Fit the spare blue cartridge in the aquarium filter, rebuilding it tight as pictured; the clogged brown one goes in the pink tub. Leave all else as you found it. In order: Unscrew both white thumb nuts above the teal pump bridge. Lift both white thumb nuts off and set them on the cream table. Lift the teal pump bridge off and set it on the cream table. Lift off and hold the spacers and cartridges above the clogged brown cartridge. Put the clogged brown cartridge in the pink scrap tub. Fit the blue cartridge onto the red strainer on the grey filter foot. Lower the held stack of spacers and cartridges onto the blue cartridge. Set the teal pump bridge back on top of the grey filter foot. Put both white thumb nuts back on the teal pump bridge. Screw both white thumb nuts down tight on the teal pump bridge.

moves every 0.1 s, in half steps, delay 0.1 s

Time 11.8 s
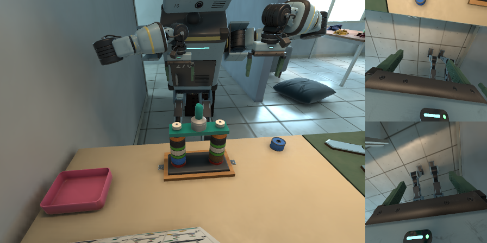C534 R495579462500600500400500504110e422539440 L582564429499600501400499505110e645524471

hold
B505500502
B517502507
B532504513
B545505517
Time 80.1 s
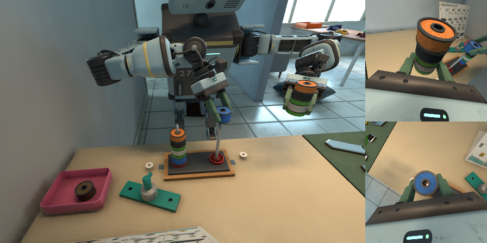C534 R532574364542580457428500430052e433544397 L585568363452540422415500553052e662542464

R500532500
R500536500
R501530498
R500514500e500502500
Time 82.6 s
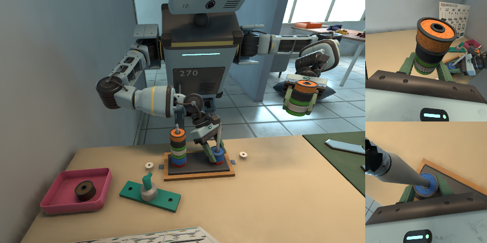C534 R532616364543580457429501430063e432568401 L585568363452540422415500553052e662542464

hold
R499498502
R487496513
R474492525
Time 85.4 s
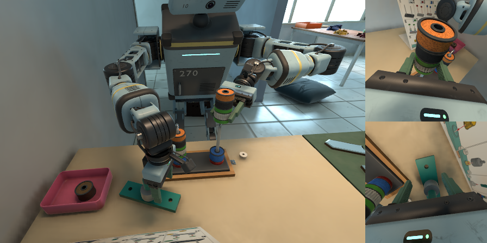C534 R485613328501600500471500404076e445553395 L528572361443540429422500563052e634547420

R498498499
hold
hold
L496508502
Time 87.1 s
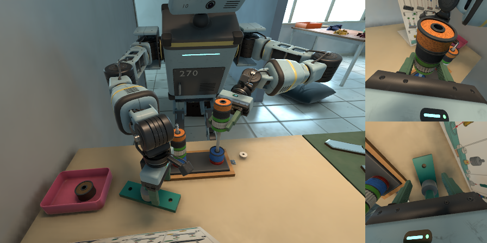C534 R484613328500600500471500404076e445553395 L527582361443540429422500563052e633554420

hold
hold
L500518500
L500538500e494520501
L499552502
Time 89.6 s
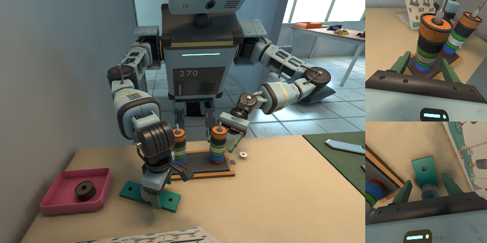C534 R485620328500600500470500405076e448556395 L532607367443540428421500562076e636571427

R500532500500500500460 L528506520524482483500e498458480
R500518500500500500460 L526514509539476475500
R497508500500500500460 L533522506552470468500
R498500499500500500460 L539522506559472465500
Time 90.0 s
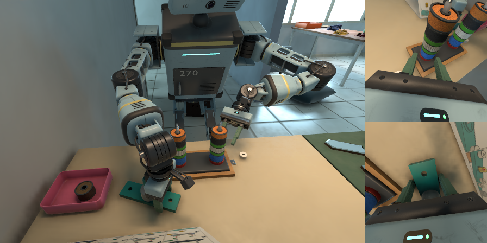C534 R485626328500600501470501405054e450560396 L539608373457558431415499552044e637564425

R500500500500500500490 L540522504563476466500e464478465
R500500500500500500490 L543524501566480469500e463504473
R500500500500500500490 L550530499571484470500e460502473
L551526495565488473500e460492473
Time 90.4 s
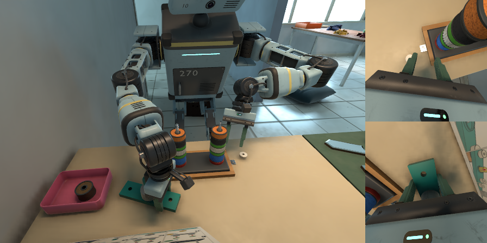C534 R485626328500600501470501405053e450560396 L549614374488594467406500534044e627558416

L542518493551494482500e468492479
L529514496533498488500
L515506497
L503502500504500498500
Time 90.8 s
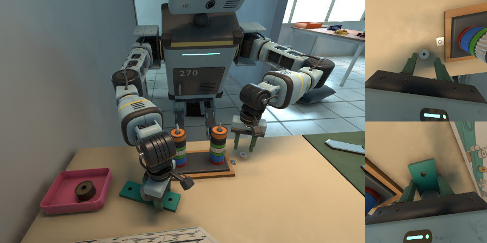C534 R484626328500600501470501405053e450559396 L556617373499600499405500531044e623557413

hold
hold
R500480500
R502460501
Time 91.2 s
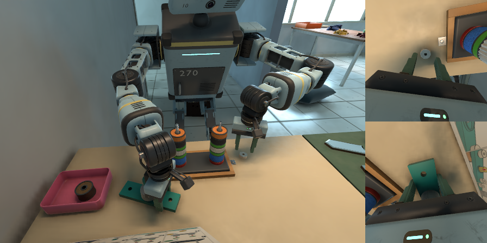C534 R484626328500600501470501405053e450559396 L557617373500600501405500531044e622557413

R509440505500496500500e481464498
R521428512500492500500e485458496
R529416521500490500500e484454497
R537406527500488500500
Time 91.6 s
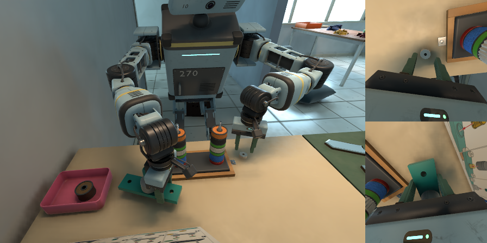C534 R486615329500600500472500404053e446553395 L556617373500600501405500531044e623557412

R542406534500486500500 L500502500
R543408535500486500500
R547410538500488500500
R550412540502488501500e516452500
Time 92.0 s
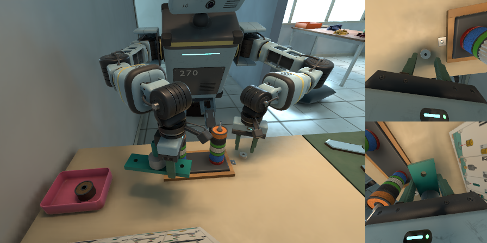C534 R495595336500600500482500402053e444544395 L557617373500600500405500531044e622557413

R553416546502486501500e516452503
R556422551501486498500e517460501
R563436559501486498500e519468502
R566452564500486500500e526474500
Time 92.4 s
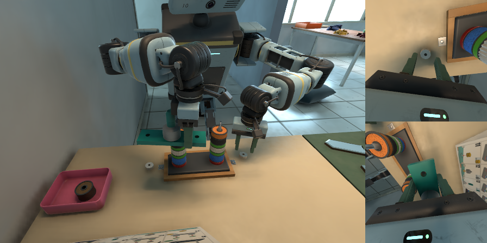C534 R507575348500600500493500400053e448533396 L557618373500600501405500531044e622557412

R569478567500486500500e527488499
R567504567500488500500e525500497
R551518552500490500500e520504498
R533518532500492500500
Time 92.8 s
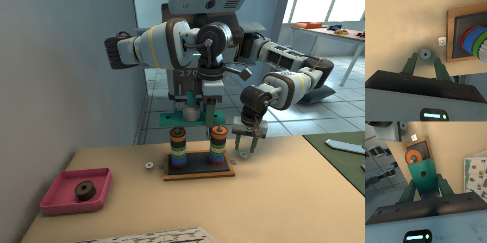C534 R520572361500600500501500400053e452531395 L557618373500600500405500531044e622557412

R516512515
hold
R500500500
hold
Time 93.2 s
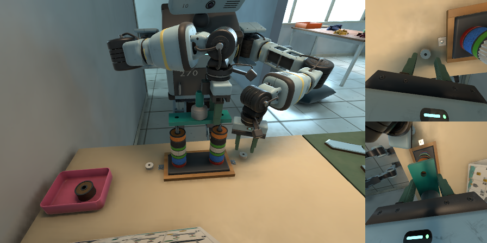C534 R524574366500600500505500400053e453532395 L557617373500600500405500531044e622557412

R500500500502500501500
hold
hold
hold
R498508499
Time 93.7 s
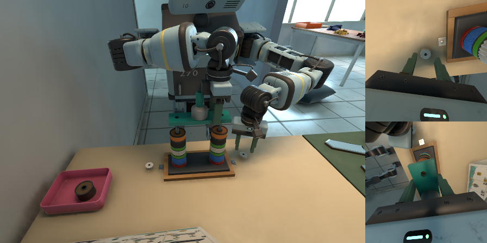C534 R524574366500600500505500400053e454532395 L557617373500600500405500531044e622557412

R500516497500500503500
R498520499
R500518500
R500510500
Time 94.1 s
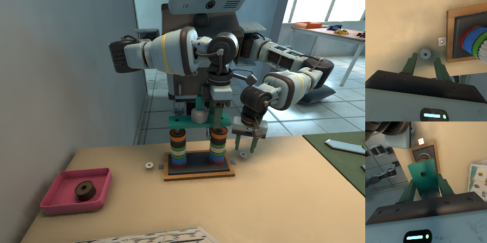C534 R524578365499600501505501400053e454534395 L557617373500600500405500531044e622557412

hold
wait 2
R500508500
R500518500
R499522502
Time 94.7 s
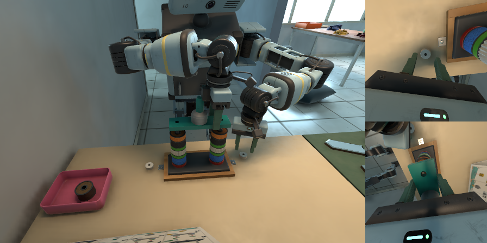C534 R525579365499600500505501400053e454535395 L557617373500600500405500531044e622557412

R499522502
R500522500
R500518500
R500510500
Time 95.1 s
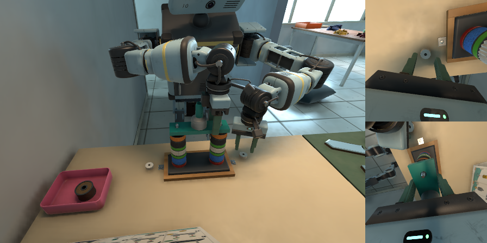C534 R524584365499600501505501400053e454538395 L557617373500600500405500531044e622557412

R500504500
hold
hold
R500504500500500500523
hold
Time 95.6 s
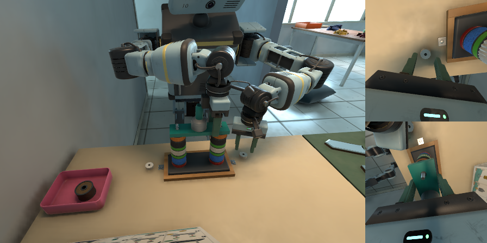C534 R524585366499600500505501400058e453538395 L557617373500600500405500531044e622557412

hold
hold
R500488500
R500468500
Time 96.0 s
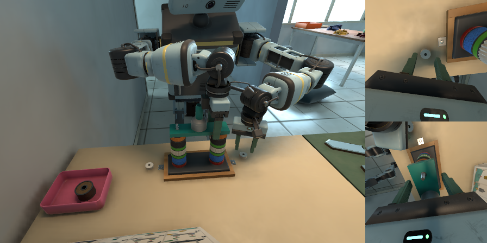C534 R524586366499600501505501400076e453539395 L557617373500600500405500531044e622557412

R500444500
R501422498e509452505
R496412499498498499468
R482410500498494499500
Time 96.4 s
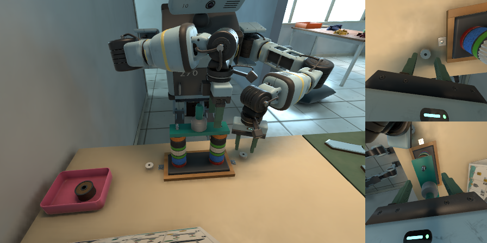C534 R524570365499600500506500400070e454530396 L557617373500600500405500531044e622557412

R457420499500488500500e469450513
R434432495500482500500e451446517
R414458495500478500500e432472514
R401492492501476498500e417498513
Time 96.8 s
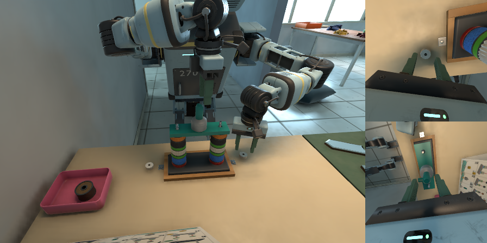C534 R514556365499600499516499401044e448522398 L557617373500600500405500531044e622557412

R396528488503474500500e411506518
R399558488502474501500e411518521
R407578491500474500500
R417590492500474500500
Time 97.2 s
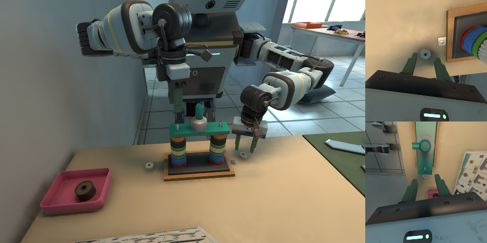C534 R490566362500600500537500407044e425525402 L557617373500600500405500531044e623557412

R425598494500472500500
R434604495500470500500
R443608497502468501500
R450612498502466501500
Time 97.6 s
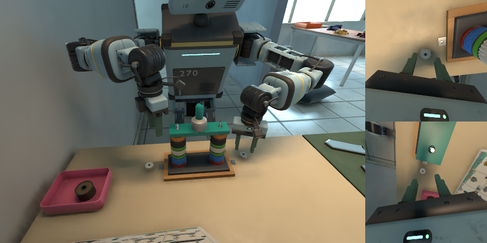C534 R477585360500600500554500416044e415535405 L557617373500600500405500531044e623557412

R460612501500464500500
R469608503500462500500
R479592504500466500500
R487566503500474500500e496524505
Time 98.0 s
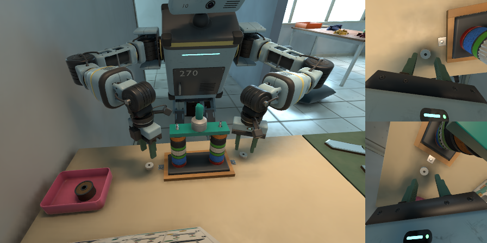C534 R468611360500600500576500435044e408550409 L557617373500600500405500531044e623557412

R493538502500486500500
R497516503500494500500
R499504502
hold
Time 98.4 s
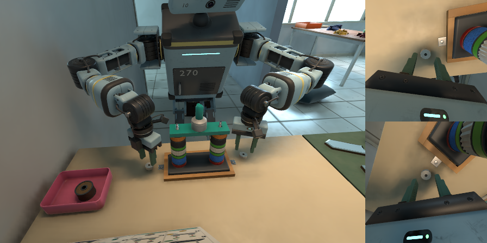C534 R468616361500600500581500441044e408551409 L557617373500600500405500531044e622557413

hold
hold
R501514498 L502514501
R501530498 L503530503
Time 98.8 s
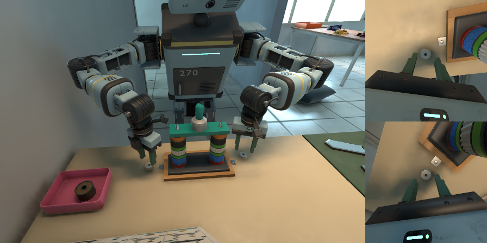C534 R467616361500600500580500441044e408551410 L557618373500600500405500531044e622557413

R500538500 L503538503
R499532502 L502532501
R499520502 L500518500
hold
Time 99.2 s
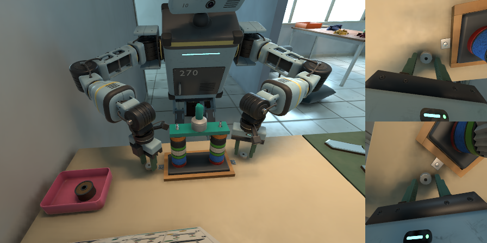C534 R467624361500600500580500441044e408555409 L557625374500600500405500531044e622561413

hold
R500500500500500500474 L500500500500500500474
hold
hold
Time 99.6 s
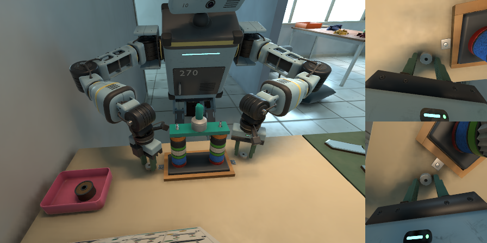C534 R467624361500600500580500441027e408555409 L557625374500600500405500531028e622561413

hold
hold
hold
R500482500 L500482500
R500462500500496500500 L500462500500496500500
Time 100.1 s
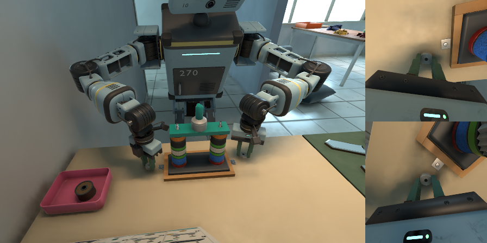C534 R467624361500600500580500441027e408555409 L557625374500600501405500531027e622561413

R497438500500478500500 L501440498500488500500
R493422502500460500500e488460506 L500428500500480500500e502464494
R492410507501448498500e485452509 L497414497500472500500e501454493
R491402511501440498500 L493406497500468500500e496450492
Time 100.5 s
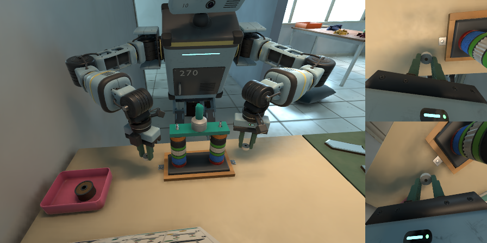C534 R466609361500600500591500458027e407549410 L557611374500600500402500520027e623555413

R497400513500438500500 L484402495500466500500
R509402515502438501500 L476404491500464500500
R526408513502440501500 L468408489500460500500
R546416509501442498500e529458483 L459414487500458500500
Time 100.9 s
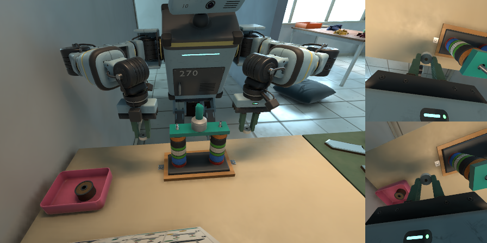C534 R467588364500600500600500503027e405540411 L553590372500600500400500494027e621545410

R567432503501448498500 L444424483498456499500
R582450497500456500500 L434436480497454500500
R589472492500466500500 L424458479499454502500
R587480488500474500500 L424474479499456502500
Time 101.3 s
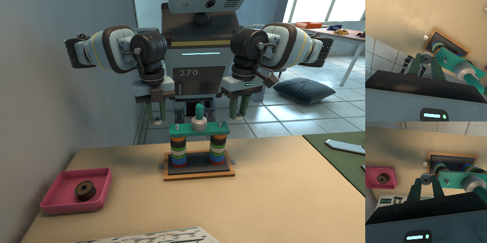C534 R484574365500600500591500541027e418532404 L538574368500600500409500458027e604535404

R568490489500482500500 L437490485498464499500
R546494491498488499500 L458500489498476499500
R524498496e518492494 L478504495499488502500e484500497
Le496496499
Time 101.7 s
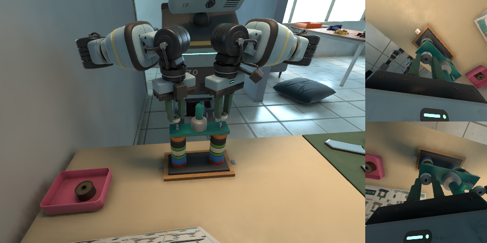C534 R495573363500600500587500550027e427532400 L529573366501600500419501441027e595534402

R500498500500500500500 L500500500
hold
hold
hold
